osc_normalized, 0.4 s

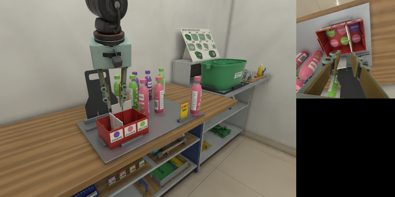R 414 -565 159, 30 -12 -95, 37 93 0, 35. Camera -124 -317 383, 74 -57 -35, -62 -79 -3

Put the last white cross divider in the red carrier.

[0.156, -0.104, 0.008, -0.002, -0.004, -0.444, 0.60]
